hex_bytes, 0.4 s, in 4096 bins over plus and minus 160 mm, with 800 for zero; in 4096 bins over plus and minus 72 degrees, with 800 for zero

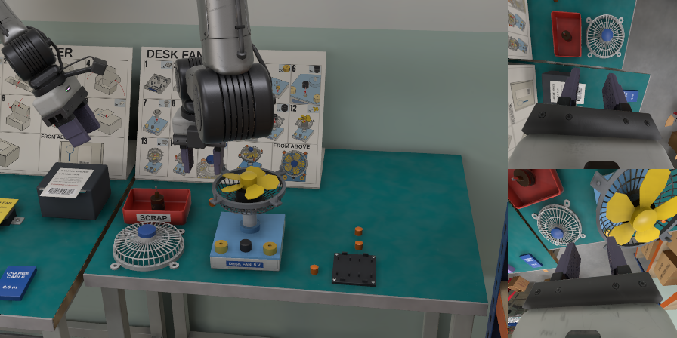R -111 688 1238, 0 100 1, 99 0 -15, 45. L -337 642 1288, 47 88 -6, -20 4 -98, 40. Base. Camera 873, -1 49 87, 100 3 0

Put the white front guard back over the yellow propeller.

6F940FA5180080080079F800800800800800800942800800800
